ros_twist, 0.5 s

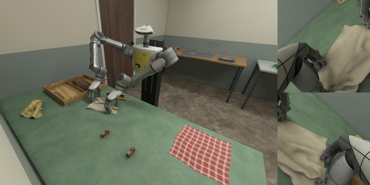R 701 -42 838, 2 0 -100, 99 14 2, 49, tips 13 16 134, 25 81 135, 6 81 135, -12 77 131. L 699 154 837, 2 0 -100, -99 11 -2, 62, tips 12 -10 134, 25 -87 135, 6 -89 135, -11 -83 132. Base. Camera 1196 766 1410, -70 -52 -50, -61 79 3

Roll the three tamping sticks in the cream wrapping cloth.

right_twist: {linear: {x: 0.048, y: 0.030, z: 0.046}, angular: {x: -0.01, y: 0.01, z: 0.21}}
right_gripper: {position: 0.055}
right_thumb: {thumb_x: 0.000, thumb_y: -0.006, thumb_z: 0.000}
right_index: {index_x: 0.000, index_y: 0.012, index_z: 0.000}
right_middle: {middle_x: 0.000, middle_y: 0.012, middle_z: 0.000}
right_ring: {ring_x: 0.000, ring_y: 0.023, ring_z: 0.000}
left_twist: {linear: {x: 0.001, y: 0.018, z: 0.040}, angular: {x: 0.00, y: 0.01, z: 0.25}}
left_gripper: {position: 0.058}
left_thumb: {thumb_x: 0.001, thumb_y: -0.004, thumb_z: 0.000}
left_index: {index_x: 0.000, index_y: 0.000, index_z: 0.000}
left_middle: {middle_x: 0.000, middle_y: 0.001, middle_z: 0.000}
left_ring: {ring_x: 0.000, ring_y: -0.006, ring_z: 0.000}
cmd_vel: {linear: {x: 0.001, y: 0.000}, angular: {z: 0.000}}
